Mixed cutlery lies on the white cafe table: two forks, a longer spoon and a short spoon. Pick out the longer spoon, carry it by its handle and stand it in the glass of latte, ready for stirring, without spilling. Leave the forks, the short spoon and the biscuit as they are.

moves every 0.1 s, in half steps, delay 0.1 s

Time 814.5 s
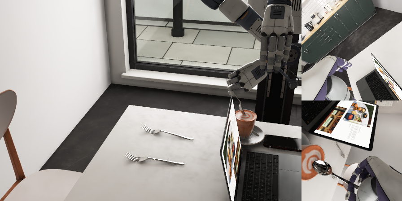C529 R559668559433560543446500416000t518535606i519551607m507543568r490541561l478540556e544583564 L569612500500600500530500595096t515512623i521394624m504394625r487393622l472396602e654595528

R503516498
R504518499
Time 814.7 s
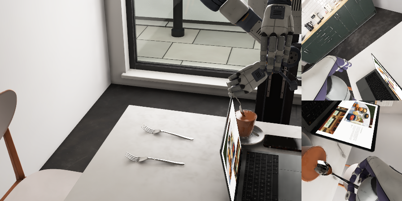C529 R559670559433560543446500416000t518535606i519551607m507543568r490541561l478540556e544584564 L569612500500600500530500595096t515512623i521394624m504394625r487393622l472396602e654595528

R503518498
R505516496
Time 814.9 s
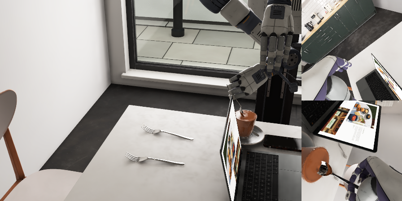C529 R560672559433560543446500416000t517536607i519551607m507543568r490541561l478540556e545585564 L569612500500600500530500595096t515512623i521394624m504394625r487393622l472396602e654595528

R505516496
R504518499
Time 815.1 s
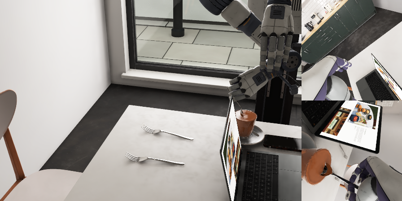C529 R560674558433560543446500416000t517536607i519551608m507543568r490541561l478540556e546587563 L569612500500600500530500595096t515512623i521394624m504394625r487393622l472396602e654595528

R503518498
R503518498
